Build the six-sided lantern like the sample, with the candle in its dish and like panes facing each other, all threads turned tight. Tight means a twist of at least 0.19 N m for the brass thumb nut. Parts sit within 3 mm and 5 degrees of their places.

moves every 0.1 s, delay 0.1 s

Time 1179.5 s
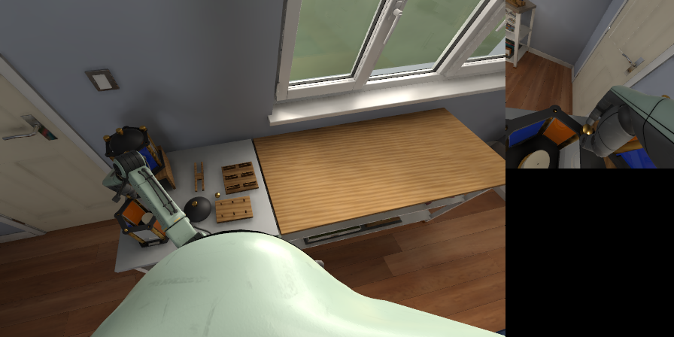C555 R378681347500600500405500530009t519536648i521576650m508554577r487551568e464648282

Rt495497500i505504500m500500503r500499503
Rt488501500i511500500m500500503r500500503
Rt484506500i515494500m500500503
Rt486508500i513492500r500500502
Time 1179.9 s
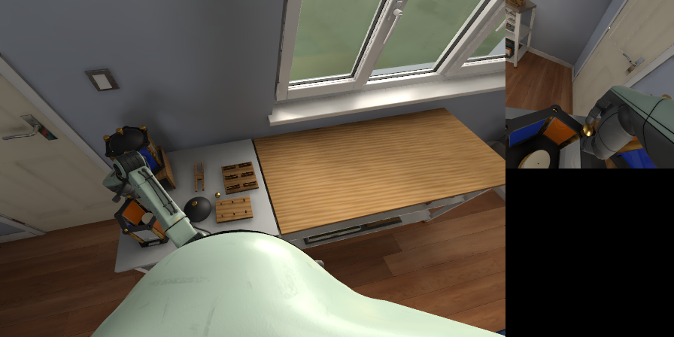C555 R378681347500600500405500530014t514533649i526580650m508553580r487550571e464649282

Rt494509500i506492500m500500502
Rt503509500i499491499
Rt508510499i494490498r500500501
Rt509506500m500500501
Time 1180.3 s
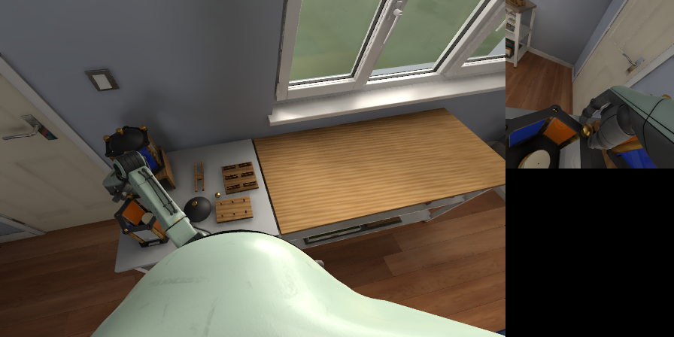C555 R378681347500600500405500530000t503544649i536569650m508553583r487550573e464649282

R500500500i496495499
Rt508504499i496496498m500500501
Rt509504499i495496498r500500501
Rt510504498i494496497
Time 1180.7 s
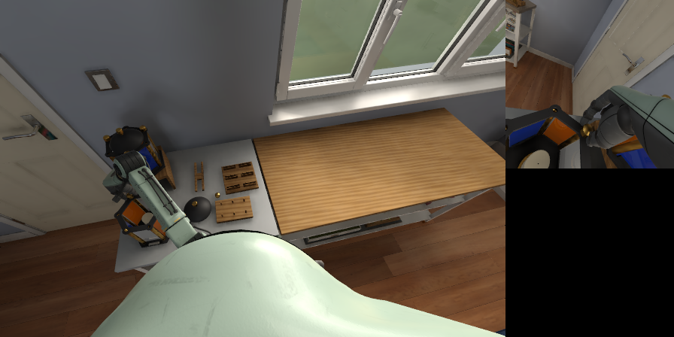C555 R378681347500600500405500530000t506543649i534569651m508553584r487550574e464648282

Rt511504498i493496497
Rt511505498i493495498
Rt511507498i494494498m500500501
Rt510508498i496493498
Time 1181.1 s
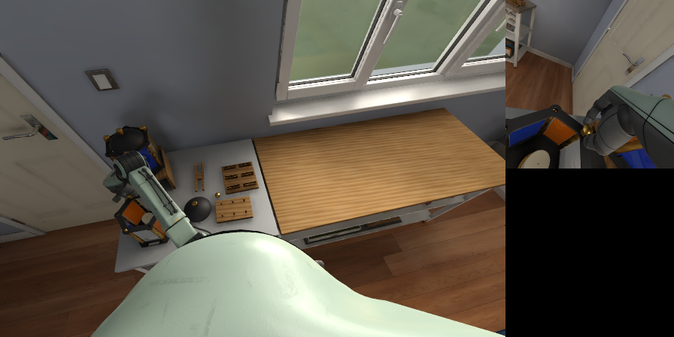C555 R378681347500600500405500530007t512538649i526574650m508553584r487550575e464649282

Rt505500500i497501500
Rt503497500i498503500
Rt501496500i499505500
Rt498497500i502503500
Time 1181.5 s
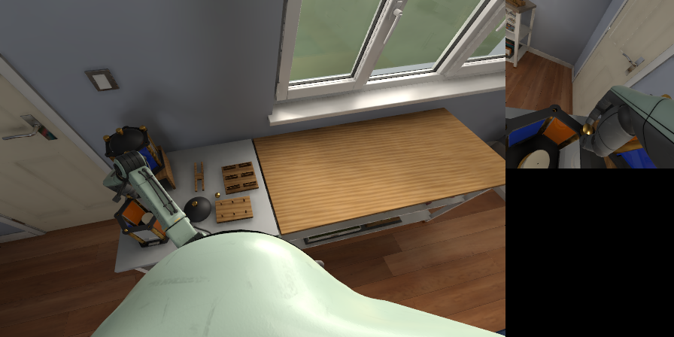C555 R378681347500600500405500530011t518535649i521577651m508553585r487550575e464649282

Rt491500500i508501500
Rt486504500i514496500
Rt485508500i515492500
Rt491509499i509491499
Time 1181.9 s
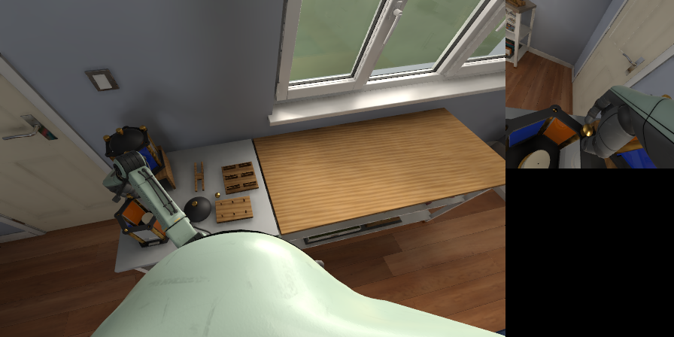C555 R378681347500600500405500530013t511534649i529579651m508553585r487550575e464649282

Rt499509499i501491499
Rt506510499i495491498
Rt508509499i494491498
Rt508505500i496495499
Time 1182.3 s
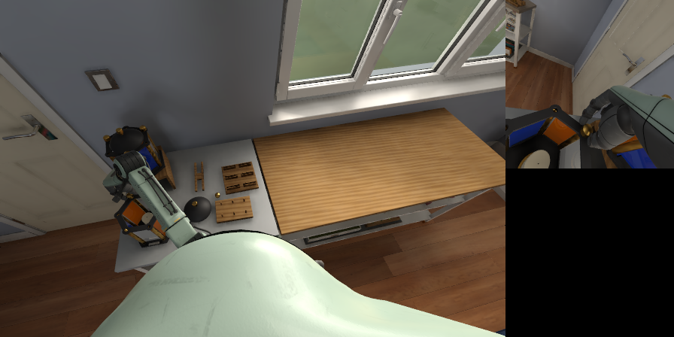C555 R378681347500600500405500530000t504544648i536568650m508553585r487550575e464649282

Rt508504500i496495499
Rt509504500i495496498
Rt510504499i495496498
Rt511504498i494496497
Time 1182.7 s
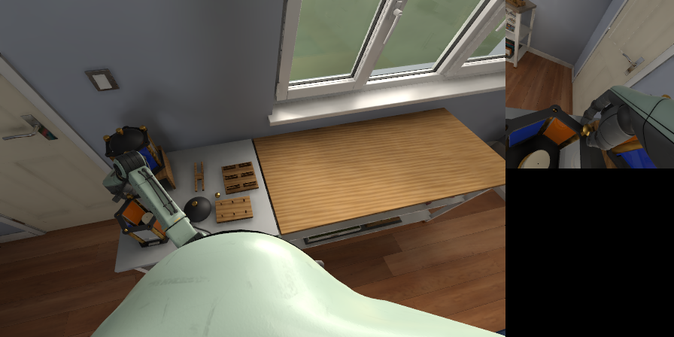C555 R378681347500600500405500530000t506542649i533570651m508553585r487550575e464648282

Rt511505498i493495498
Rt511506498i493494498
Rt510507498i494493498
Rt509509497
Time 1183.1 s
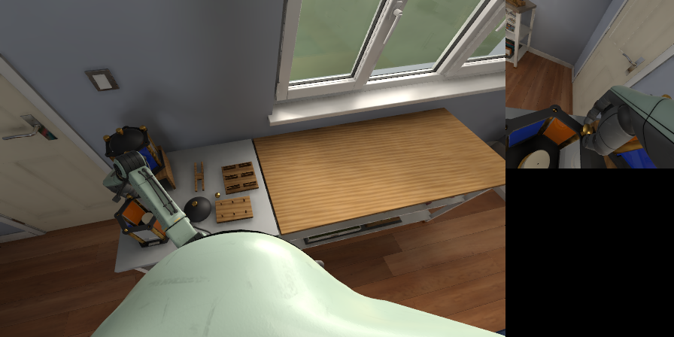C555 R378681347500600500405500530007t514538649i525575651m508553585r487550575e464648282

Rt503499499i498502499
Rt502496500i500505500
Rt499496500i501505500
Rt494498500i506502500
